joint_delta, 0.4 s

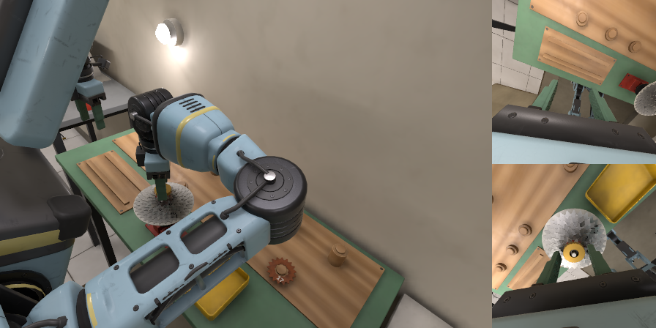R joints 130 15 -89 109 -76 90 -52, 391 -2 169, 0 0 -100, -57 -82 0, 51. L joints 129 67 -77 127 110 -106 74, 369 295 221, 1 -1 -100, 17 -99 1, 60. Torso joints 415. Base. Camera 139 -455 652, 61 49 -62, 69 -72 10

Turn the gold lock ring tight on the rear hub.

R459496529498473533001500 L491502495502493506498500 T504
